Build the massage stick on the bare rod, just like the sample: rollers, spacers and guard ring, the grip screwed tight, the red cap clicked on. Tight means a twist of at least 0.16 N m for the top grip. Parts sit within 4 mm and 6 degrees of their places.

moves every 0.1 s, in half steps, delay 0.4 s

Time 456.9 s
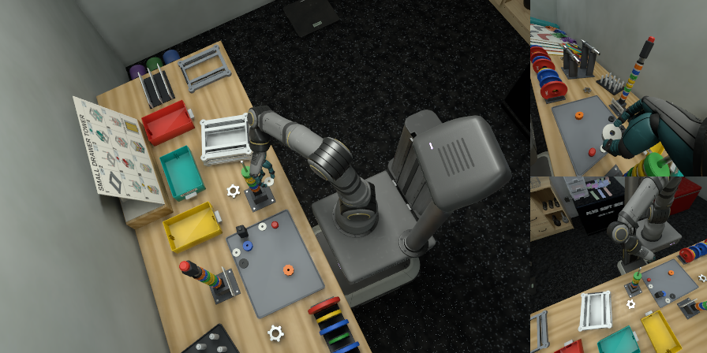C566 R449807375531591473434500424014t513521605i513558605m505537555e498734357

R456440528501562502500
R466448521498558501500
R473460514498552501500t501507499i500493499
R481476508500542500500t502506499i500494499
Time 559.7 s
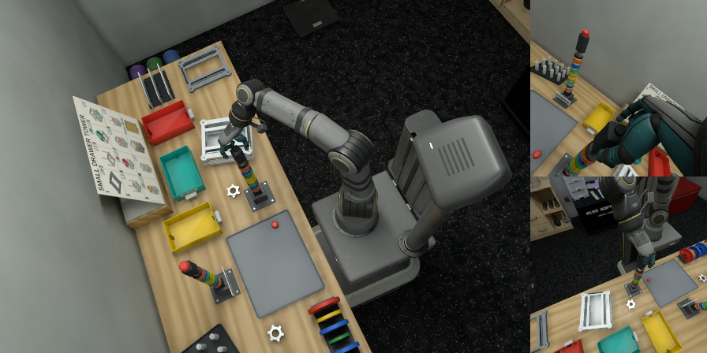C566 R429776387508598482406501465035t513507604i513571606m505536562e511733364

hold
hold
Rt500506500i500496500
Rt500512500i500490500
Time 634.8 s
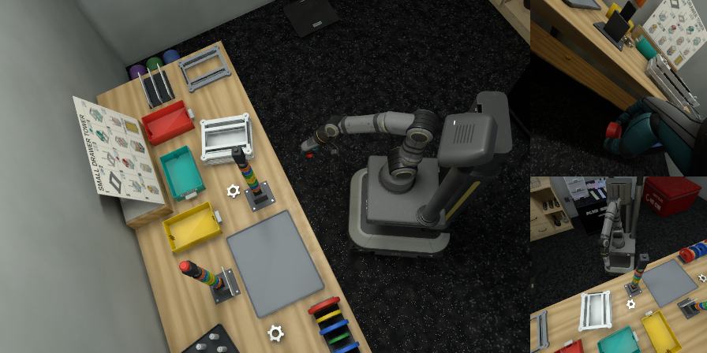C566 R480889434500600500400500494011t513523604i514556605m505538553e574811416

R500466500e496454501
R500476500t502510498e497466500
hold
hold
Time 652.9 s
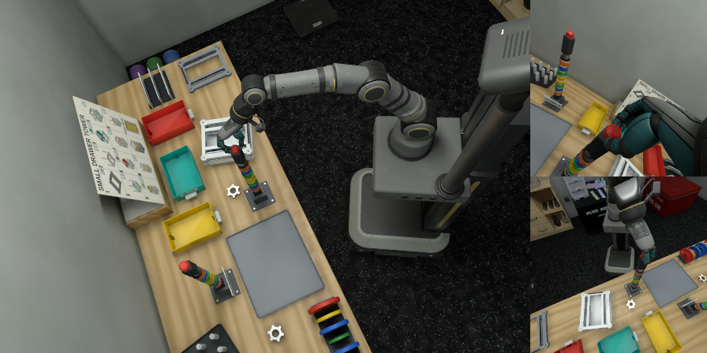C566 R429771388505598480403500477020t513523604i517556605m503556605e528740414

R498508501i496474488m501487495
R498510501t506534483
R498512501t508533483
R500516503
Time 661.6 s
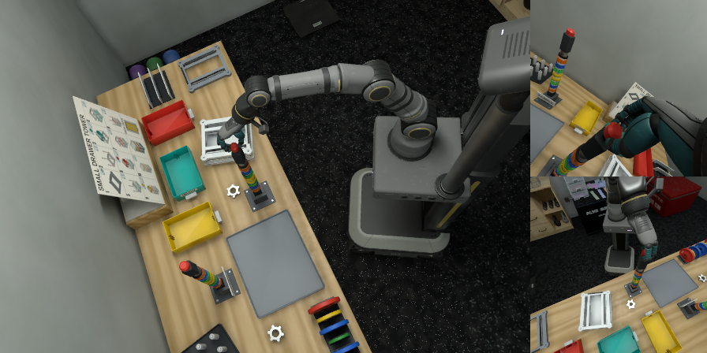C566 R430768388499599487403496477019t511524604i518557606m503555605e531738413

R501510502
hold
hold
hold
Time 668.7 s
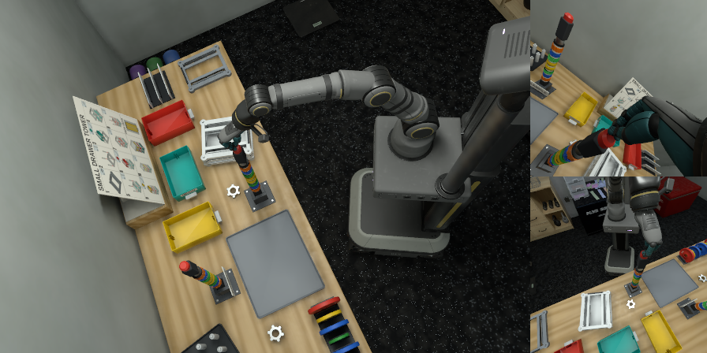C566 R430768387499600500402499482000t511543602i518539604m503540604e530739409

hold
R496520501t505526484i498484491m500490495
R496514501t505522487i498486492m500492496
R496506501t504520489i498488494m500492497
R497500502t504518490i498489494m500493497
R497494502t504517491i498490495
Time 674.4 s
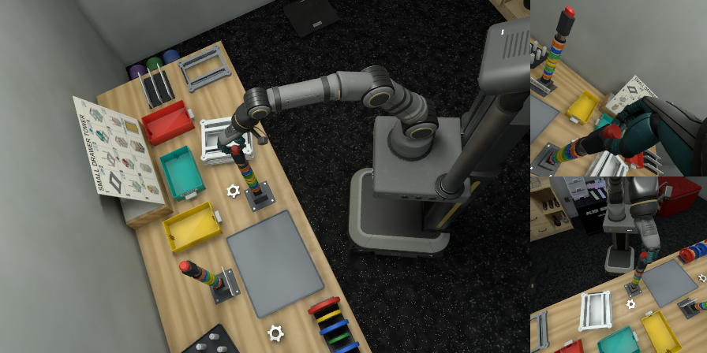C566 R429771387500600500402500482021t512522604i518556605m503556605e530739409

Rt501510497i499492498
Ri499493498
Rt501511497i499492498m501496499
hold
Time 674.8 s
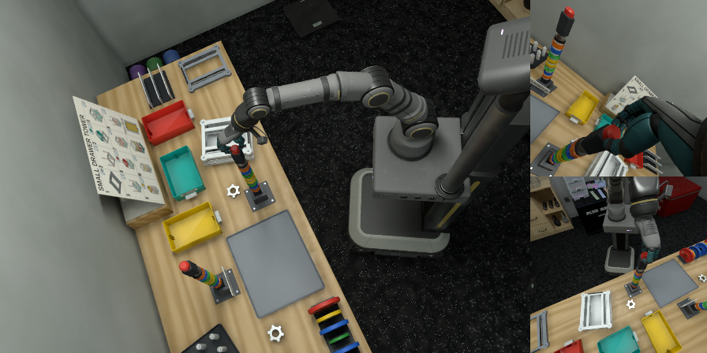C566 R429771387500600500402501482021t512522604i518556605m503556605e530739409

hold
R501498502
R501502502
R501504502
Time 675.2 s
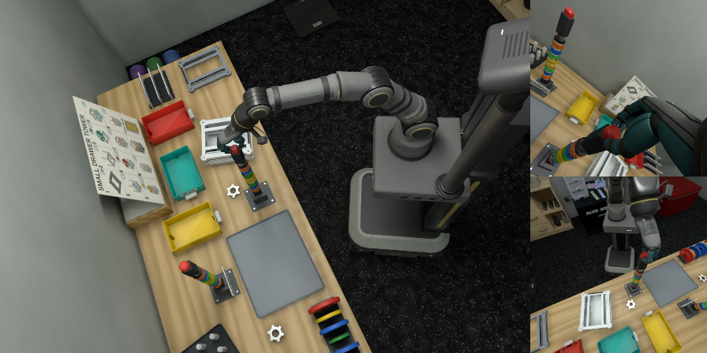C566 R429770387500600500402500482021t512522604i518556605m503556605e530739409

R501504502
hold
hold
R500502503
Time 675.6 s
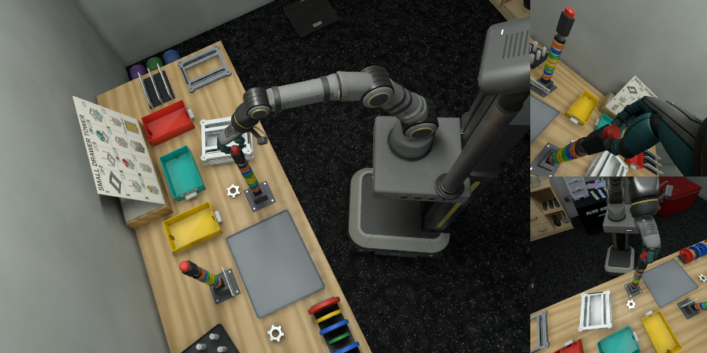C566 R429771387500600500402500482021t512522604i518556605m504556605e530739409

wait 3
Rt501508498i500494499m500497499
R500500503t500503500i500498500m500499500
R500498503t500499500i500501500m500501500
Rt500499500i500502500m500502500
R499496516t500499500i500502500m500502500
R500494534t500498500i500503500m500503500
R511486561t500495500i500506500m500506500
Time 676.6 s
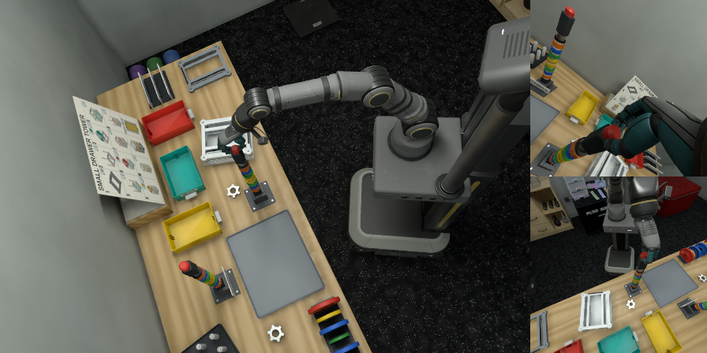C566 R429771387500600500402500482022t512521605i518556606m504556605e530739409

R527480581t500490500i500511500m500511500
R548476591t501491500i500509500m500509500
R566476591
R571480577i500501500
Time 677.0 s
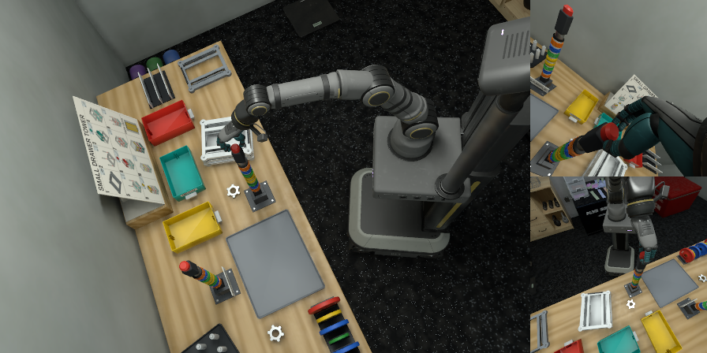C566 R429771391500600500402500482027t512519605i518559606m504559605e530739410

R565484562
R549490542
R531492527
R517496515
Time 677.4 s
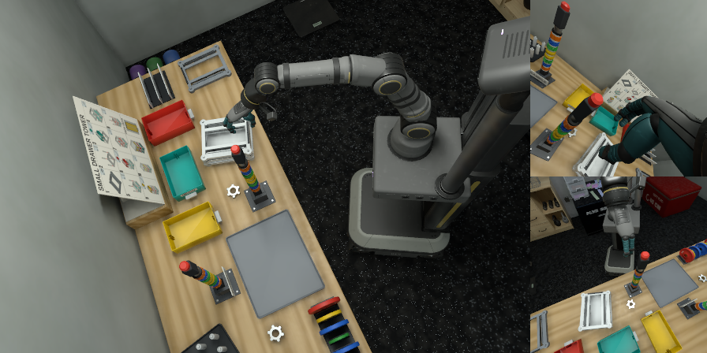C566 R438767405500600500402500482046t513510605i518569606m504569605e538734415

R507498507
hold
hold
hold
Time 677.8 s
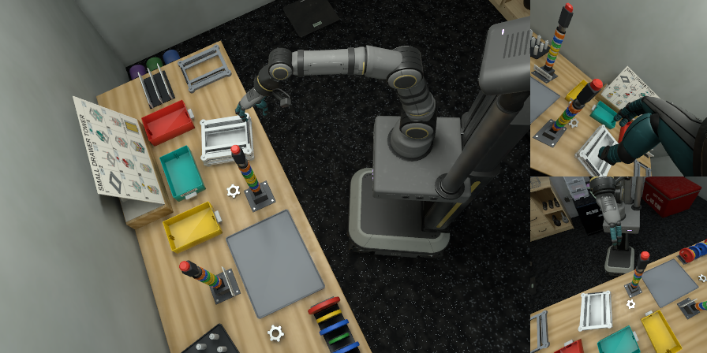C566 R446765412500600500402500482046t513510605i518569606m504569605e548730416

hold
hold
hold
hold
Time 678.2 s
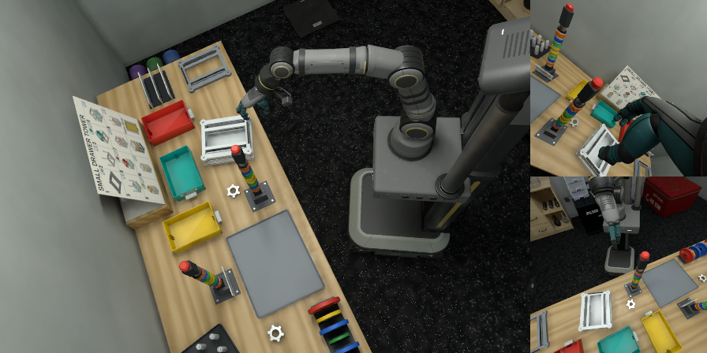C566 R446765412500600500402500482046t513510605i518569606m504569605e549730416

hold
hold
hold
hold
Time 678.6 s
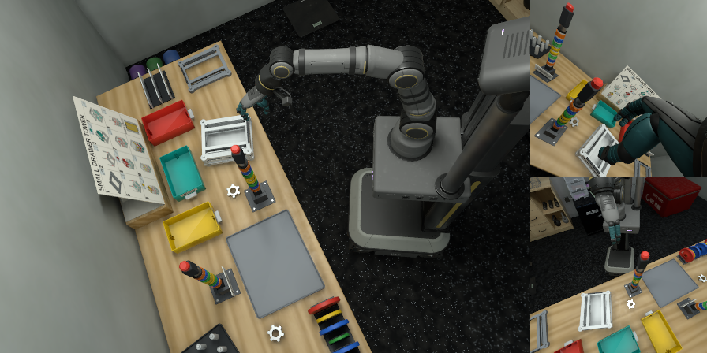C566 R446765412500600500402500482046t513510605i518569606m504569605e549730416

done
